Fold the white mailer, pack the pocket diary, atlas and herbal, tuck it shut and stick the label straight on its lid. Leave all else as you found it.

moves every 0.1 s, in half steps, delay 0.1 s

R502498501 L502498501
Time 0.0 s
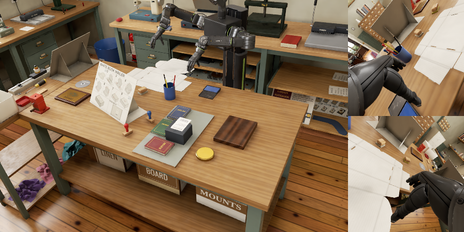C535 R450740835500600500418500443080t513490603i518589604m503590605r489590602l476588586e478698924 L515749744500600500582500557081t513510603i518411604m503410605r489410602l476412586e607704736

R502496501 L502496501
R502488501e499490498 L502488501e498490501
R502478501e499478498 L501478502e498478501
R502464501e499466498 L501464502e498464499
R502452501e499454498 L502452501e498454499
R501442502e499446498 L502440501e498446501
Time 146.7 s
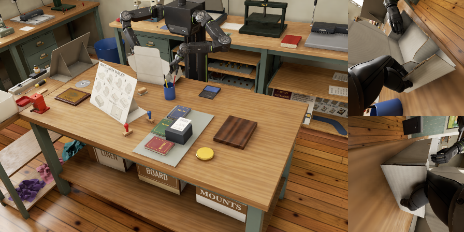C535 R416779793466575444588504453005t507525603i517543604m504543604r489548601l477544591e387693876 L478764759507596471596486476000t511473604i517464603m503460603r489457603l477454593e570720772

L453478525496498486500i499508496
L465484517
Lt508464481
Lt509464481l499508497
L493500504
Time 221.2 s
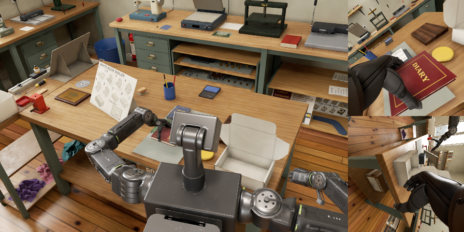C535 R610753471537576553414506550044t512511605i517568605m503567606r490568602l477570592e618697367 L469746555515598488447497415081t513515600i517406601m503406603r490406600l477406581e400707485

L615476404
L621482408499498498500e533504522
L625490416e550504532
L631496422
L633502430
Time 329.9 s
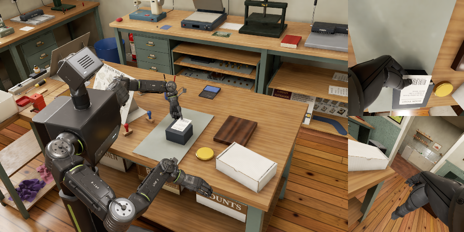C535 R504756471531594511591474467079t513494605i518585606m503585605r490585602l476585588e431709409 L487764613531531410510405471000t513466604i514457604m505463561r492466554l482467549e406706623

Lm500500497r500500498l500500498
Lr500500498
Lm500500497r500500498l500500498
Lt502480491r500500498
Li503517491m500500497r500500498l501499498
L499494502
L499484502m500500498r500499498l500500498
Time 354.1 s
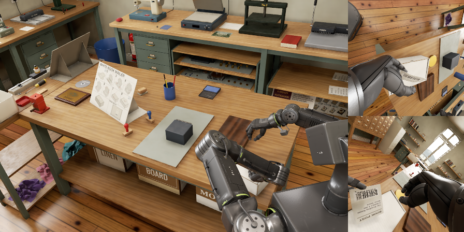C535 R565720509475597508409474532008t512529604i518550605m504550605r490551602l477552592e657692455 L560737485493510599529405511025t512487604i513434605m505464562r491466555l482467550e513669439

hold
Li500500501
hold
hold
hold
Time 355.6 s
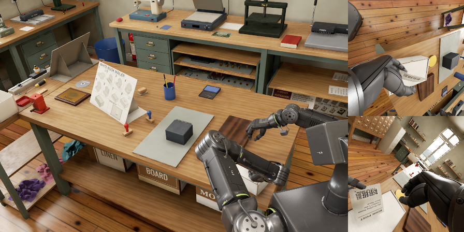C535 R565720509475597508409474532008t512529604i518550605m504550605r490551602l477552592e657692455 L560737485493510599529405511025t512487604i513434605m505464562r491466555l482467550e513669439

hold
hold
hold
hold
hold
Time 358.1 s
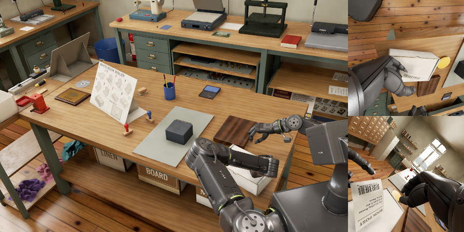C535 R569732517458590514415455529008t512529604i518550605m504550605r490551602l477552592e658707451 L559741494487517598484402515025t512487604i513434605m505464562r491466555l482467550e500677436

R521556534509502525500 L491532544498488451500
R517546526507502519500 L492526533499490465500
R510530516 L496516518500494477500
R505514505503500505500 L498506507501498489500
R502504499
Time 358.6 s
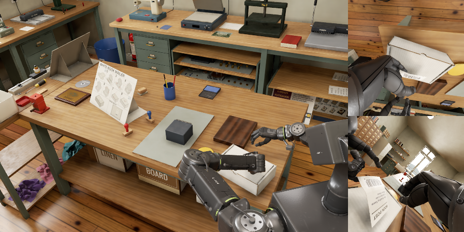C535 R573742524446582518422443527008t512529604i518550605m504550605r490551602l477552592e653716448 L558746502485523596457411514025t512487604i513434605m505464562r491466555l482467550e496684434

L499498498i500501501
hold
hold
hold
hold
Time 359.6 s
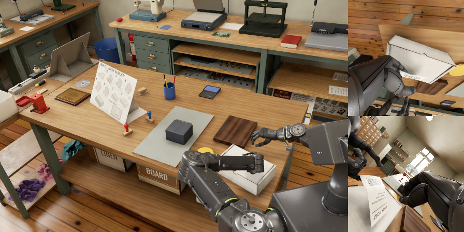C535 R573742524446582519423443527008t512529604i518550605m504550605r490551602l477552592e653716448 L558746502486522596456411514025t512487604i513435605m505464562r491466555l482467550e496684434

R498518494 L508510500506510507500
R497528495 L511516501508514508500
R496532493 L508518500508514508500i500499501
R496534493 L504520499
R498534492 L499522496
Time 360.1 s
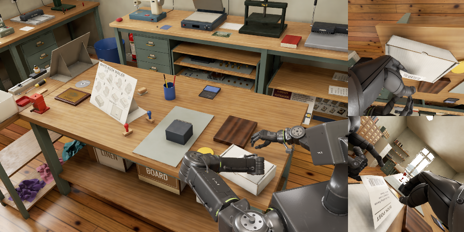C535 R573746523446582519423442527008t512529604i518550605m504550605r490551602l477552592e651719447 L560749502491518598461409513026t512487604i513433605m505464562r491466555l482467550e497686434

R498534492 L497522495504502499500
R496534493e485510498 L496522491503500497500i500501500
R496536493 L494524491503500497500
R496534493 L494522491503500497500
R498534494 L494518493
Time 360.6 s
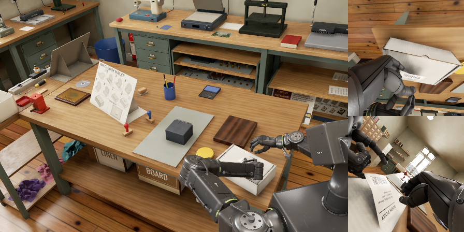C535 R572754522446582519423442527008t512529604i518550605m504550605r490551602l477552592e649721446 L559753502493516598461409512026t512487604i513434606m505464562r491466555l482467550e496691433

R498532494 L496510493501500498500
R499530496
R499528496 Li500501499
R499528496
R499528496
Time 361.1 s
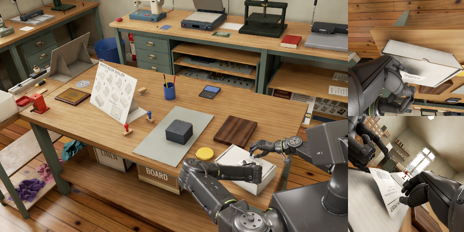C535 R572760522446582519423442527008t512529604i518550605m504550605r490551602l477552592e646724445 L559755501493515599460409511025t512487604i513435605m505464562r491466555l482467550e496692433

R499522496
Rt500499500
Rt500497501
Li500500501
Rt500494502
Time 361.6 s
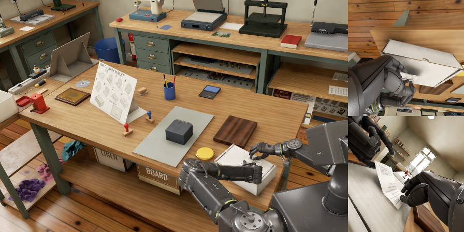C535 R572763522446582519423442527004t513533603i518550605m504550605r490551602l477552592e645725444 L559755501493515599460409511025t512487604i513434605m505464562r491466555l482467550e496692433

Rt500492502
Rt500491502
hold
Rt500490502 L500500500
Rt500489503 L499500502
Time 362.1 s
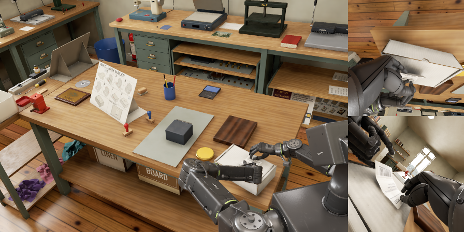C535 R572763522446582519423442527004t513533603i518550605m504550605r490551602l477552592e645724444 L559755501493515599460409511025t512487604i513434606m505464562r491466555l482467550e496692433

Rt500488503
Rt500488503
Rt500487503
hold
Rt500486503
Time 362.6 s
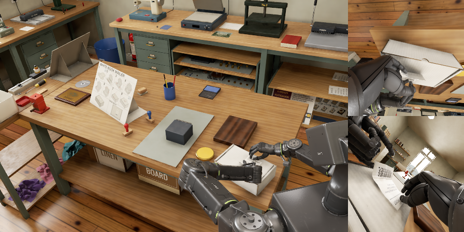C535 R572763522445582519423442527005t513532604i518550605m504550605r490551602l477552592e645724445 L559755501493515599460409511025t512487604i513434606m505464562r491466555l482467550e496692433

Rt500485503 Li500500499
R499500496
R495490495t500484503
R487482491
R474484480t501485502
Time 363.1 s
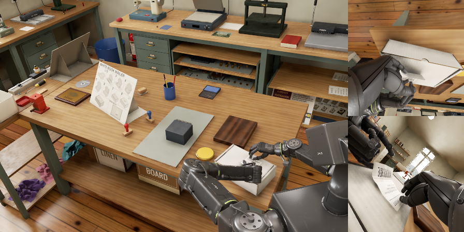C535 R571762522446582519423442527009t512528605i518550605m504550605r490551602l477552592e645724445 L559755501493516599459409511025t512487604i513434605m505464562r491466555l482467550e496692433

R466494474
R473512474t502493500
R481522482t502497500
R492522492t502499500 L499498498
R495512495t502498501 Li500500501
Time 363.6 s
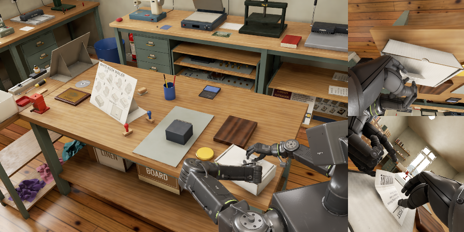C535 R567762519446582519423442527013t511524605i518550605m504550605r490551602l477552592e645726443 L559755501493515599460409511025t512487604i513434605m505464562r491466555l482467550e496692433

R494496493t502496501
R492486484t502495502e518494499
R487486466 Li501500500
R486494454
R489508459t501500500
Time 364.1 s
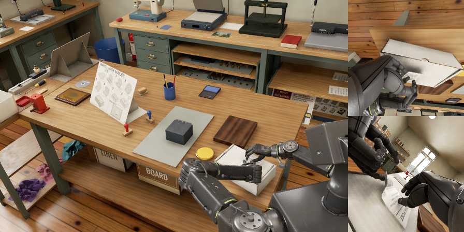C535 R565761516446582519423443527014t513523606i518550605m504550605r490551602l477552592e649725443 L559755502493516599459409511026t512487604i513434606m505464562r491466555l482467550e496692433

R493518473t500501500
R497520488t501501500 Li500502500
hold
Li499503500
Rt500495501
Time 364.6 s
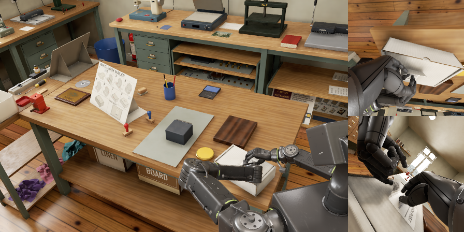C535 R565763513446582519423442527006t514531604i518550605m504550605r490551602l477552592e649727441 L559755501493515599460409511027t512487604i513432606m505464562r491466555l482467550e496692433

Rt499494501 Li499504499
Rt498493501
Rt498491501
Rt498491502 Li500501500
Rt498490502 L498500499498502501500
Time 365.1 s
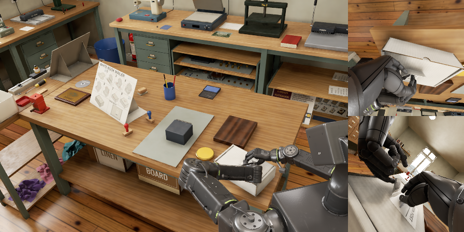C535 R565763513446582519423442527005t514532603i518550605m504550605r490551602l477552592e649727441 L559755501493515599460409511025t512487604i512436605m505464562r491466555l482467550e496692433

L498500501488506501500i500499500
Rt498490502 L497502503476510502500i500499500e509456512
R499504498t498489502 L495502505462516504500
L491504506452520506500
Rt498488503 L489502507446522506500
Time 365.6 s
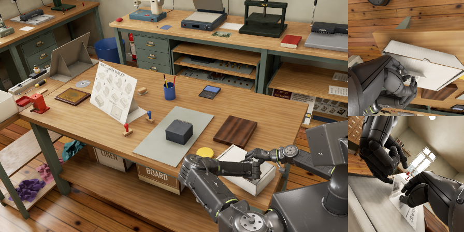C535 R564763512446582519423442527006t513531603i518550605m504550605r490551602l477552592e650728441 L558756501498528596463411526025t512487604i512435605m505464562r491466555l482467550e498684435

L491502506446520506500
Rt497487503 L495500505454516506500
L498500501464512505500
Rt497486502 L498502492
L495502489488506501500
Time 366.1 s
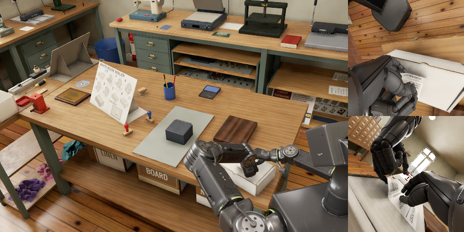C535 R564763512445582519423442527006t513531604i518550605m504550605r490551602l477552592e650728441 L557758502507557582472422556025t512487604i512434605m505464562r491466555l482467550e503677437

Rt497485502 L492502486
L493502487
hold
Rt498485502 L498500494
hold
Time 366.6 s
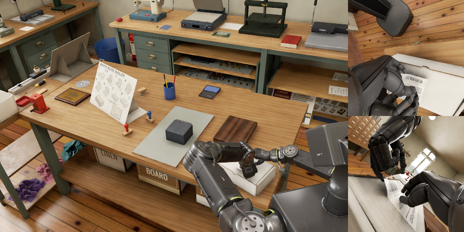C535 R564763512445582519423442527007t513530604i518550605m504550605r490551602l477552592e650728441 L556758500508559580473424559025t512487604i512434605m505464562r491466555l482467550e502677436

Rt498484502
hold
hold
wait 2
Rt498484503 L501500498
hold
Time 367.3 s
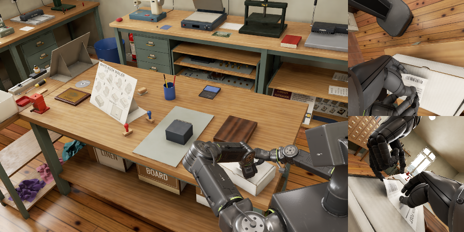C535 R564763512445582519423442527007t513530604i518550605m504550605r490551602l477552592e650728441 L556758500508559580473424559025t512487604i512434605m505464562r491466555l482467550e502676436

hold
hold
L493498489
L484496479
Rt497483502 L475490467
L468482457
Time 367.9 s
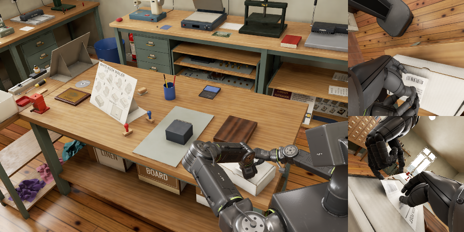C535 R564763512445582519423442527007t513530604i518550605m504550605r490551602l477552592e650728441 L555758498508559580473424559025t512487604i512434605m505464562r491466555l482467550e499675435

L461464444
L457448437e441448464
Rt497483502 L459442438e444444461
L465446445
Rt498483502 L476462463
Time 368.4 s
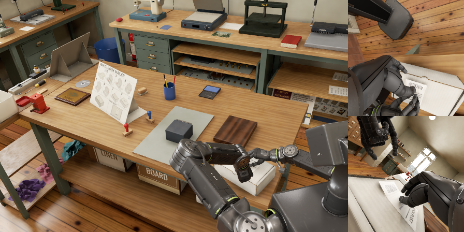C535 R564763512445582519423442527007t513530604i518550605m504550605r490551602l477552592e649727441 L547750488508559580473424559025t512487604i512434605m505464562r491466555l482467550e489666429

hold
hold
hold
hold
R498496494499500498500t498482502
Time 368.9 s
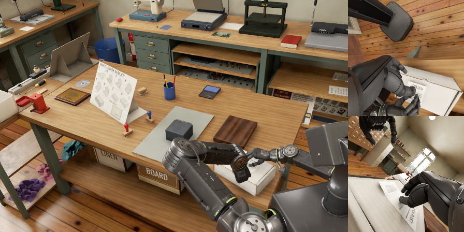C535 R564763512445582519423442527007t513530604i518550605m504550605r490551602l477552592e649727441 L545746484508559580473424559025t512487604i512434605m505464562r491466555l482467550e486664427

R493486489498500492500
R481480484493500481500
R475480482490500470500t499486502
R468488479488500464500t500492501
R468498481488500464500t501498501e480428549
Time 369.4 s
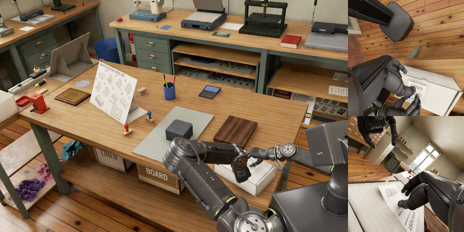C535 R561761510454588516417452529022t510515606i518550605m504550605r490551602l477552592e651720446 L545747485508559580473424559025t512487604i512434605m505464562r491466555l482467550e486664427

R478510485491500473500t502510499
R487518491t502513498
R497520495t502512498 L501500498
Rt501507499
R500500494t500504499
